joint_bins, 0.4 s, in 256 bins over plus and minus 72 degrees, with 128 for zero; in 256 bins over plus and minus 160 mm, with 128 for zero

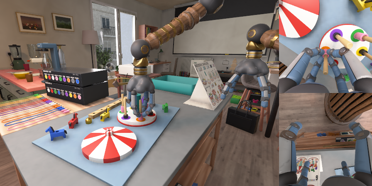R joints 51 -19 -74 118 -20 -111 -75, 407 11 130, 0 0 -100, 0 100 0, 195, tips 0 -110 179, 109 0 179, 0 109 179, -109 0 179. L joints -11 72 131 112 -55 -62 123, 373 525 67, 0 0 -100, 51 86 0, 18, tips 0 19 178, 18 0 178, 0 -18 178, -19 1 178. Torso joints 548. Base. Camera -259 548 346, 96 -3 -28, -3 -100 0

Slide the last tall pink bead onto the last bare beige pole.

128 128 128 128 128 128 128 255 128 128 128 128 128 128 128 128 128 128 128 128 128 128 128 128 128 128 128 27 128 136 132 140 128 134 128 116 134 115 128 134 128 128 128 128
